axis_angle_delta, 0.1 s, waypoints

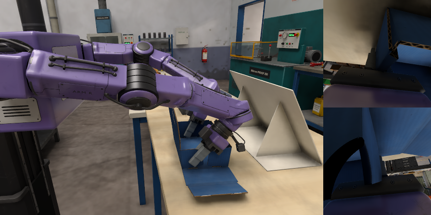R 504 -95 33, -66 -3 -75, 4 -100 0, 6. L 528 133 23, -44 0 -90, -1 -100 0, 14. Base. Camera 372 -675 413, 6 95 -31, 100 -7 -4

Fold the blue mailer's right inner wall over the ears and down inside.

right position: 0.1 -0.1 -0.3; rotation: -0.29 0.54 0.79 0.8; gripper: 0.4
left position: -0.2 0.0 -1.1; rotation: -0.16 0.97 0.17 2.0; gripper: 1.3
base: 0.0 0.0 0.0
